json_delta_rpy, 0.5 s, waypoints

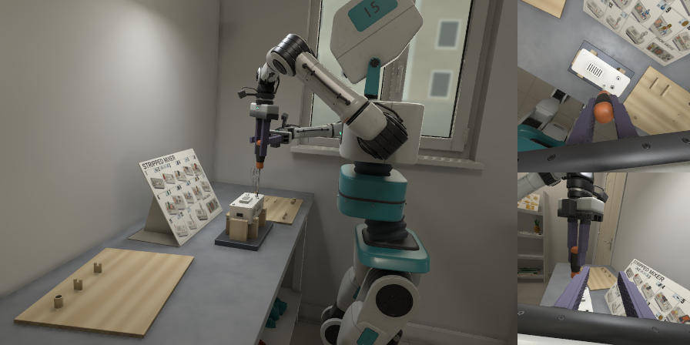R 453 -226 329, 30 95 -6, 95 -30 1, 55. L 416 -72 308, 2 -1 -100, 63 -78 2, 29. Base. Camera 167 1175 486, 19 -96 -20, -98 -21 6

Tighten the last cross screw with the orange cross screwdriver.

{"left": {"position": {"x": 1.0, "y": 0.6, "z": -11.0}, "rotation": {"roll": 0.2, "pitch": 0.3, "yaw": -7.4}, "grip": 0.00}}
